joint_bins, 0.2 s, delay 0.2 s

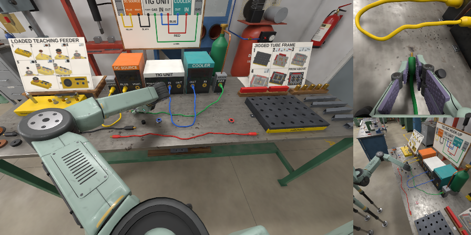R joints -41 102 98 106 124 98 -133, 824 34 25, 49 54 -68, 85 -45 26, 15. Torso joints 617. Base. Camera 234 -24 500, 68 -21 -70, -30 -95 0

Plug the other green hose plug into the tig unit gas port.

123 132 125 132 126 121 140 0 128 128 128 128
